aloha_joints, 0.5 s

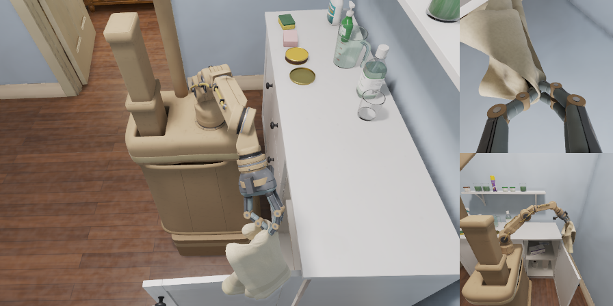R joints 74 40 43 -16 57 -70, 211 -524 1131, 20 -72 -67, 89 -14 43, 0, tips 0 -5 119, 10 9 122, -10 10 123. Torso joints 430. Camera 156 -805 1749, -3 61 -79, 100 -1 -4
[1.286, 0.700, 0.745, -0.275, 0.997, -1.220, 0.00, 0.000, -0.005, 0.119, 0.010, 0.009, 0.122, -0.010, 0.010, 0.123, 0.430]

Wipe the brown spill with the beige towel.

[1.190, 0.591, 0.809, -0.284, 1.026, -1.381, 0.00, 0.000, 0.013, 0.107, 0.010, -0.009, 0.113, -0.010, -0.010, 0.113, 0.430]
